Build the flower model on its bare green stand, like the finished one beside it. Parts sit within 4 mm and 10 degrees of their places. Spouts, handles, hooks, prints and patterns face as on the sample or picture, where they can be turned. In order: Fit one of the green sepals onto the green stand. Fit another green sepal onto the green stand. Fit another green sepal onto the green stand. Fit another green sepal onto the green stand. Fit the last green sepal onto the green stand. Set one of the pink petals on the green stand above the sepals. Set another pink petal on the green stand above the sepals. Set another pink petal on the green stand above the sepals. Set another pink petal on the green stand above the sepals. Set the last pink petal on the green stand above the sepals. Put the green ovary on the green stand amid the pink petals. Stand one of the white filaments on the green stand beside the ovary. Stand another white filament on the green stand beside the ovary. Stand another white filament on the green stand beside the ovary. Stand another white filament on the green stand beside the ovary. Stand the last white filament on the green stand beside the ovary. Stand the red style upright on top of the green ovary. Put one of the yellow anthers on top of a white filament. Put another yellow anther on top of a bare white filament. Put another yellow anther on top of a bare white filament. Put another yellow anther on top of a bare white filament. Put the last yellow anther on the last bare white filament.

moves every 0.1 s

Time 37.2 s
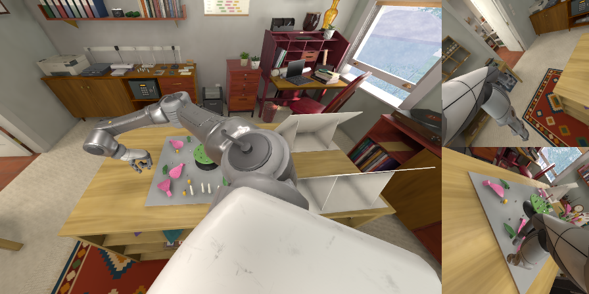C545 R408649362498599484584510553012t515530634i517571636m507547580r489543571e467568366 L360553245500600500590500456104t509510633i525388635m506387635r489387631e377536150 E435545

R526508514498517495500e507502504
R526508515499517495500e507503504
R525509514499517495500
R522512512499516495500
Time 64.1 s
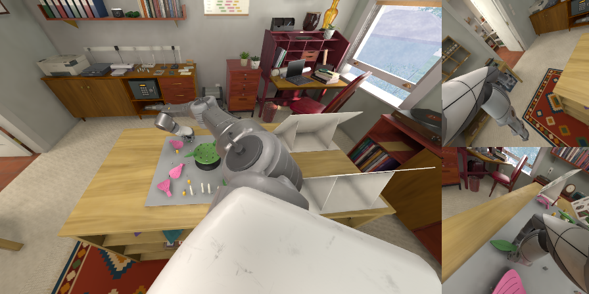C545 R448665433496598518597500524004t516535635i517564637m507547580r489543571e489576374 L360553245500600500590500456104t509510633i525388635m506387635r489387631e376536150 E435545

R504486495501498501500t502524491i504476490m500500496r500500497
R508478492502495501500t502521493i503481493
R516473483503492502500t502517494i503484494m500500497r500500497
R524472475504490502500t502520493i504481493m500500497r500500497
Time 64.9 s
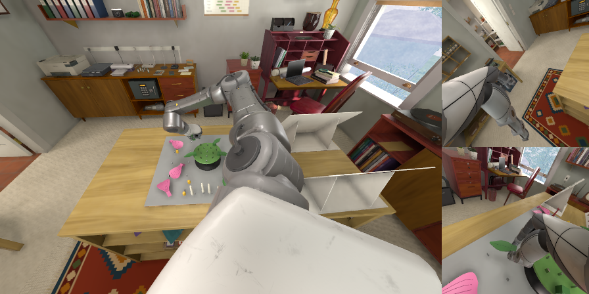C545 R461648418486595527589501545003t516536634i517562636m507547573r489544564e520556383 L360553245500600500590500456104t509510633i525388635m506387635r489387631e376536150 E435545

R526481471505490501500t504532487m500500497
R523487475504491501500t504531487m500500497r500501498
R516497482503494500500t504531487m500501497
R508505490502497500500t504532487r500501499
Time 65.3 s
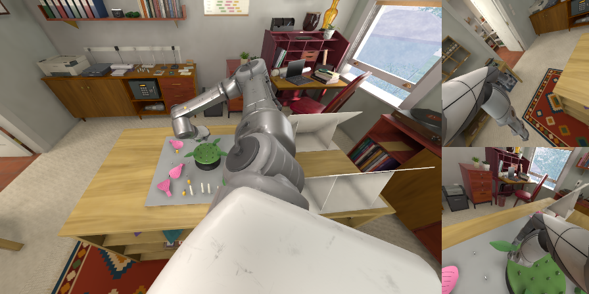C545 R472641407480593531582498558003t516536634i517562636m507548569r489545561e531548382 L359553245500600500590500456104t509510633i525388635m506387635r489387631e376536151 E435545

R503505496t503528489i505473488r500502499
Rt502520493i503481493m500501499
Rt501515495i502486495
Rt501515495
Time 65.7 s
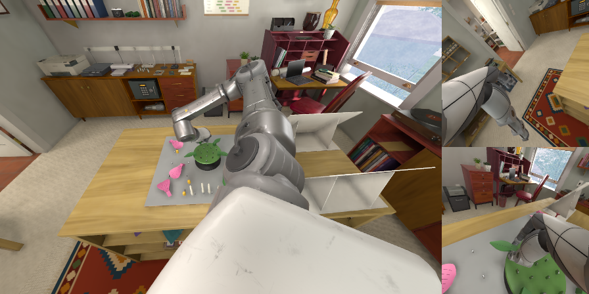C545 R473643406480593532581498558004t516536634i517563636m507549567r489547560e531549382 L359553245500600500590500456104t509510633i525388635m506387635r489387631e376536150 E435545

R501499498t501515495
R501501500t501515496
R501503501t501515496
R501503501t501515496
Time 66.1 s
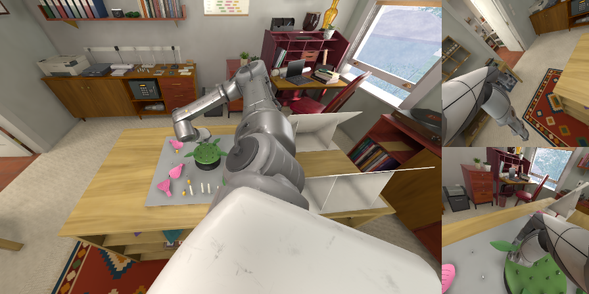C545 R473644407480593532581498558004t516535634i517563636m507549567r489547560e531550382 L359553245500600500590500456104t509510633i525388635m506387635r489387631e376536151 E435545

R501503499t501515495
R501503498t501515495
R500503499t501515495
R500502499t501515495
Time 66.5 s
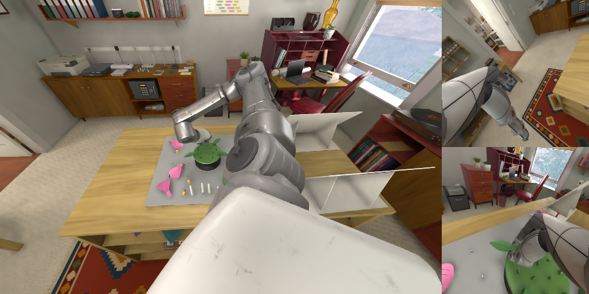C545 R473645407480593532581498558004t516535634i517563636m507549567r489547560e531551382 L359553245500600500590500456104t509510633i525388635m506387635r489387631e376536151 E435545

Rt501515495
Rt501519494i503482493
Rt502522493i504479492
R501501498501500500500t503526490i505475489
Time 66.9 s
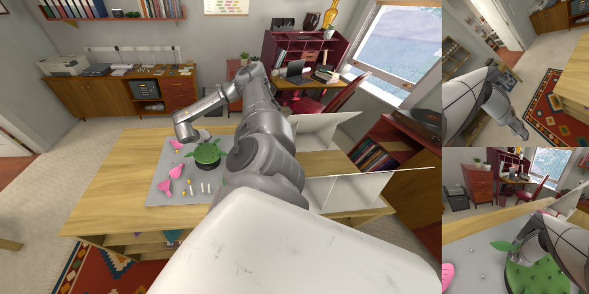C545 R473646407480593532581498558004t516536634i517563636m507549567r489547560e530551382 L359553245500600500590500456104t509510633i525388635m506387635r489387631e376536151 E435545

R501504498505501502500t503529488i505473487
R502508497508502503500t503531486i505470485
R502511498507501502500t503531487
R502512499t503530487
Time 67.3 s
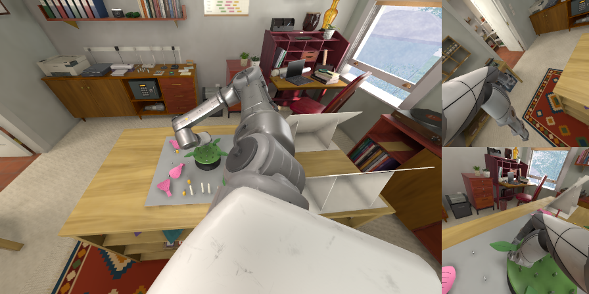C545 R473648407477589540582495557003t516536634i518563636m507549567r489547560e529554383 L359553245500600500590500456104t509510633i525388635m506387635r489387631e376536151 E435545

R502510499t503531487
R501509500t503531487
Rt503530487i504470485
Rt503530488i504469485
Rt503529488
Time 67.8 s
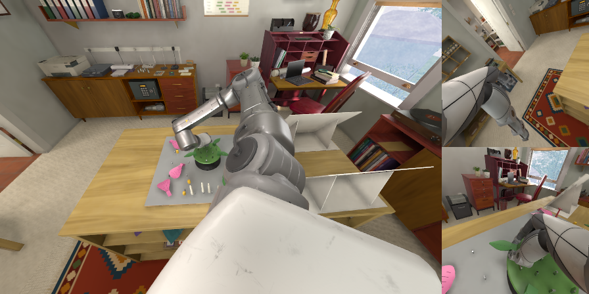C545 R473649407477588541582495557003t516537634i518563636m507549567r489547560e528555383 L359553245500600500590500456104t509510633i525388635m506387635r489387631e376536152 E435545

Rt503529488
Rt502523492i503476490
R502502500t501508498i501491498
R501498500t500499500i499500500
Ri499500500
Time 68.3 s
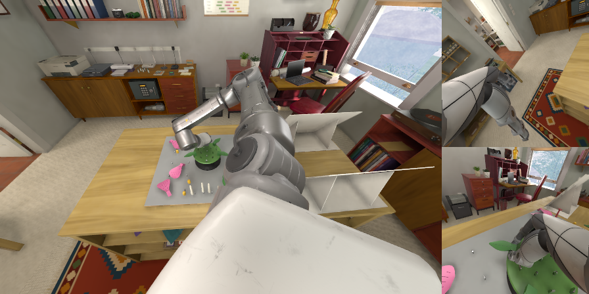C545 R473649407477589541582495557005t516536634i518564636m507549567r489547560e529555383 L359553245500600500590500456104t509510633i525388635m506387635r489387631e376536151 E435545

R501499500i500500499
Rt500500499i500501499
R501498499t500498500i500503500
R501496499t499494500i499508500m500498503r500498503
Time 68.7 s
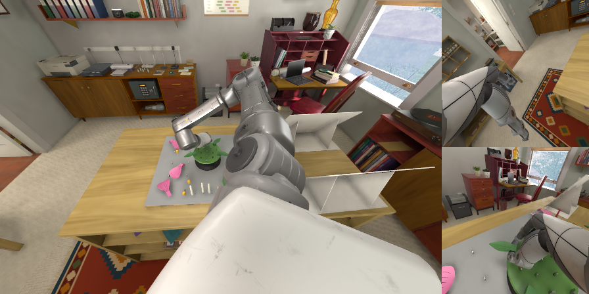C545 R473649407477589540582495557007t516534634i518566636m507549567r489547560e529554382 L359553245500600500590500456104t509510633i525388635m506387635r489387631e376536151 E435545

R501492499t498490500i498509500m500500505r500497507
R502482497499502500500t499492500i499507499m500499506r500497507
R505473493497504500500t499497500m500500507r500499506e504483500
R514471481496506500500i500501500m500501504r500500504e507481499
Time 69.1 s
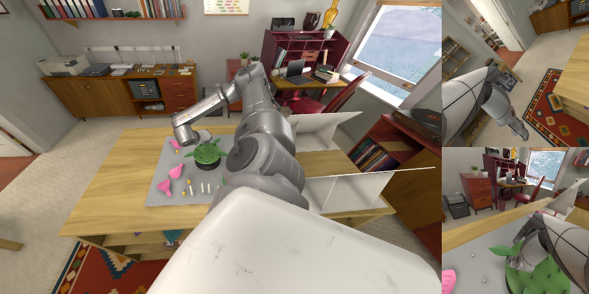C545 R474642405479589539584496555020t514525634i517575635m507548574r489544568e531550382 L359553245500600500590500456104t509510633i525388635m506387635r489387631e376536150 E435545

R522476467494508499500m500500502r500500503e511483498
R529486459493510499500i499500500m500500502
R531496457493510499500
R531502456494510499500m500500502
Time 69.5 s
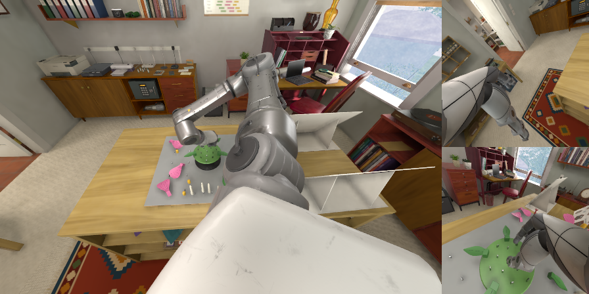C545 R485635390484593534590500544020t514525634i516576635m507548578r489544571e536544381 L359553245500600500590500456104t509510633i525388635m506387635r489387631e376536151 E435545

R531506456494511499500m500500502
R530510456493511498500
R530514457493511498500m500499502
R528522460494511498500
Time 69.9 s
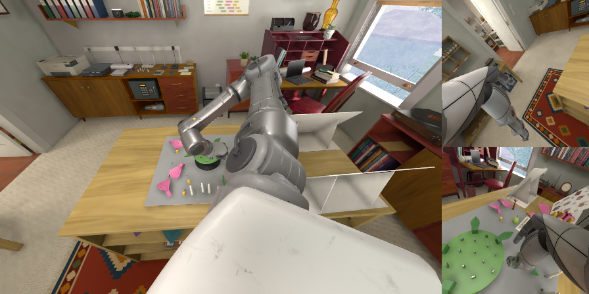C545 R498640371490596528596502529020t514525634i516576635m507547580r489544571e539546381 L359553245500600500590500456104t509510633i525388635m506387635r489387631e376536151 E435545

R525530464494510498500
R519535474494509498500
R512535483495509498500
R506528491497506498500
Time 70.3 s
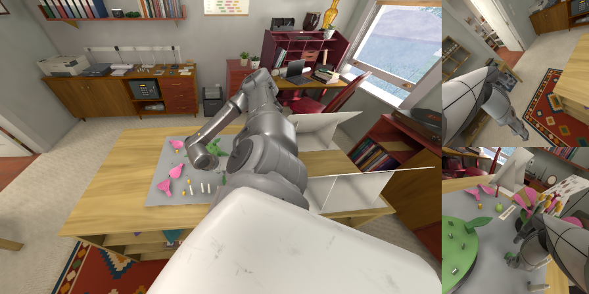C545 R506654360496598521599501515020t514525634i516576635m507547580r489544571e537557381 L359553245500600500590500456104t509510633i525388635m506387635r489387631e376536151 E435545

R502519496498504499500e491513500
R501510498
hold
R501499499
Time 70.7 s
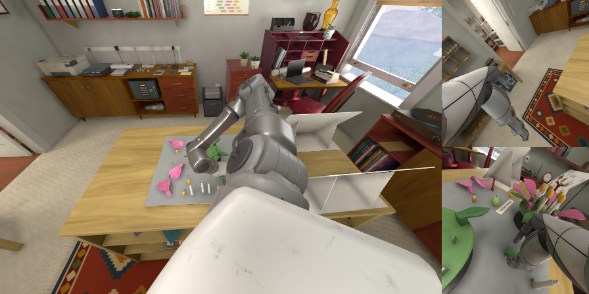C545 R506660359498598520599500511020t514525634i516576635m507547580r489544571e535560381 L359553245500600500590500456104t509510633i525388635m506387635r489387631e376536151 E435545

hold
R500500500t500501500i500499500
R500507502t501504500i500496500
R500513503
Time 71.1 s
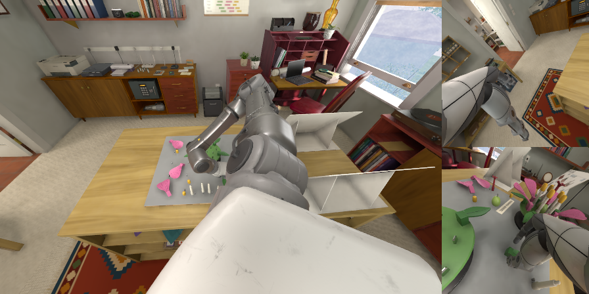C545 R506661359498598520599500511018t515527634i516575635m507547580r489544571e535561381 L359553245500600500590500456104t509510633i525388635m506387635r489387631e376536151 E435545

R501513502t501503500i500495500
R501508500t500503500i500495500
R501503500i500495500
Rt500503500i500495500
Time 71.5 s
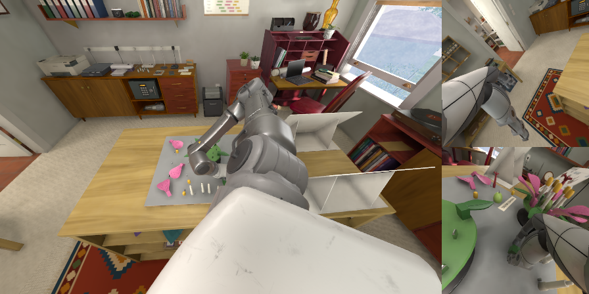C545 R506665360498598520599500511011t515531634i516569635m507547580r489544571e534564381 L359553245500600500590500456104t509510633i525388635m506387635r489387631e376536151 E435545

Rt500503500i500495500
Rt501503500i501495500
Rt501503500i501495500
Rt500499500i500499500
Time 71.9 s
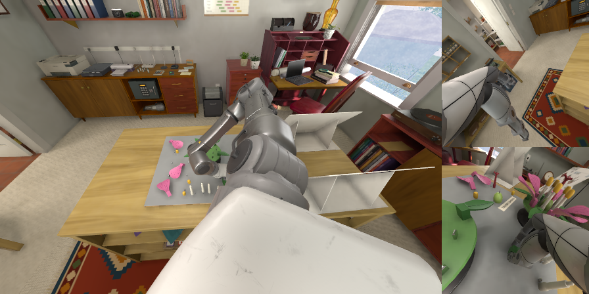C545 R506665360498598520599500511006t516533634i517564636m507547580r489544571e534564381 L359553245500600500590500456104t509510633i525388635m506387635r489387631e376536151 E435545

Rt501510497i502489496m500500498r500500499
Rt502522492i504478490m500500496r500500497
R500498499t503530488i505472486
R500495499t503529488m500500496r500500497
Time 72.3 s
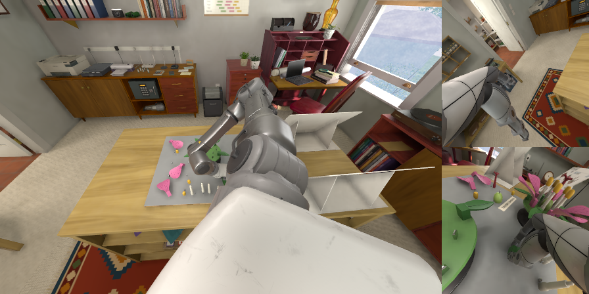C545 R506665360498598520599500512003t516535633i519561635m507547577r489544568e534563381 L359553245500600500590500456104t509510633i525388635m506387635r489387631e376536151 E435545

R498484500499501500500t503529488m500500497r500500497
R495474503497502500500t503529489i504473487m500500497r500500497
R485467510495503499500t503529489m500500497r500500497
R474464517493503499500t503529488m500500497r500501497
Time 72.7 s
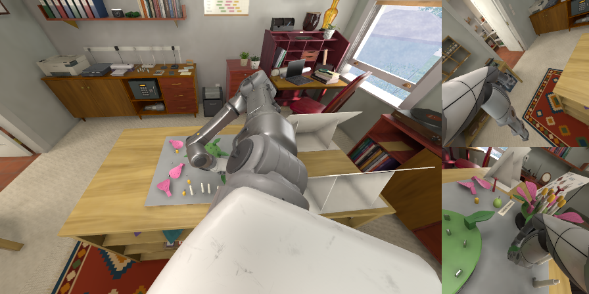C545 R503655363499599516600500509003t516535634i518562635m507547573r489544565e536556381 L359553245500600500590500456104t509510633i525388635m506387635r489387631e376536151 E435545

R467466521492504498500t504529488m500500497r500501497
R464470523492504498500t504529488m500500497
R465475522493504499500t504529488m500501497r500501498
R470482519495503499500t504529488
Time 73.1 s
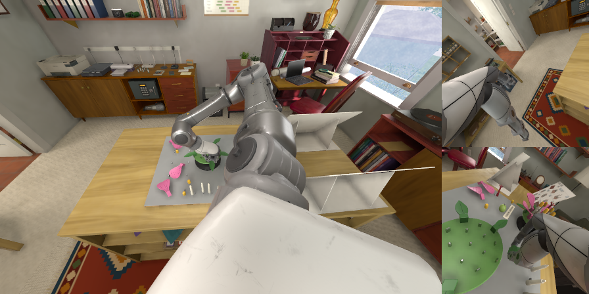C545 R490644371502600505600498504003t516535634i518562635m507547570r489545562e532551382 L359553245500600500590500456104t509510633i525388635m506387635r489387631e376536151 E435545

R480494513497502499500t504529488m500501498r499501499
R489504506498501500500t504529488m500501499r499501499
R496506502t504529488
R500502500500500500500t504529488
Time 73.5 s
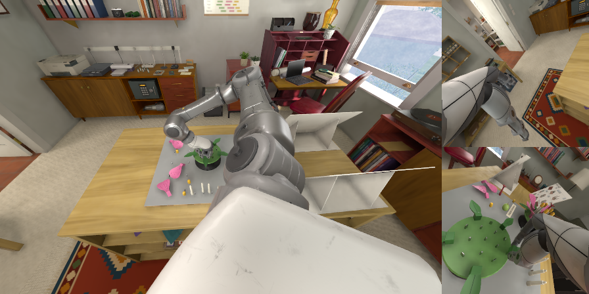C545 R483643376502600500600498501004t516535634i518562635m507549567r488546560e528554382 L359553245500600500590500456104t509510633i525388635m506387635r489387631e376536150 E435545

Rt504529488
Rt504529488
Rt504529488
R501501498t504529488
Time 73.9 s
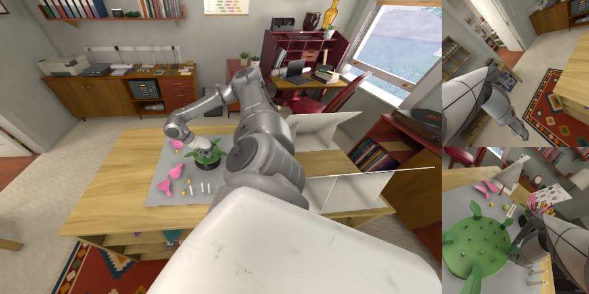C545 R483643376503600500600497501004t516535634i518562635m507549567r488546560e528554382 L359553245500600500590500456104t509510633i525388635m506387635r489387631e376536151 E435545

R502503498500501500500t504529488
R502503498t504529488
R502502499t504529488
R501503499t504529488
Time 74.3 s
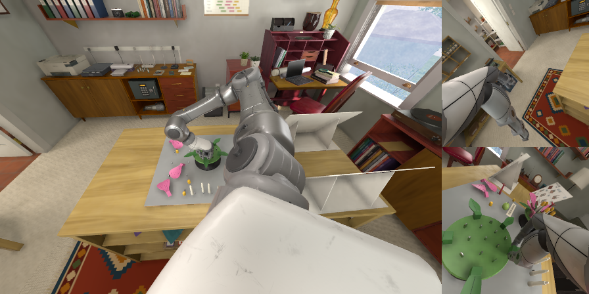C545 R483644376503600500600497500004t516535634i518562635m507549567r488546560e528555382 L359553245500600500590500456104t509510633i525388635m506387635r489387631e376536150 E435545

R501504499t504529488
Rt504529488
Rt504529488
Rt504529488
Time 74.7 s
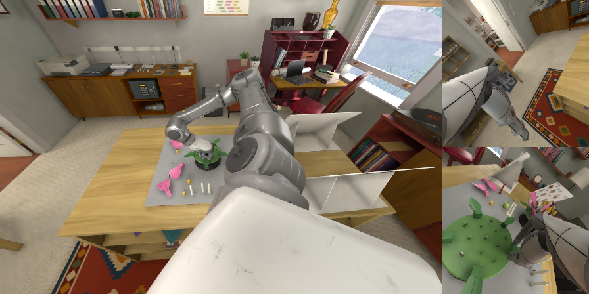C545 R483645376503600500600497500004t516535633i518562635m507549567r488546560e528555382 L359553245500600500590500456104t509510633i525388635m506387635r489387631e376536151 E435545

Rt504529488
R500500498t504529488
R500503499500503499500t504529488
R500506499499506498500t505529488
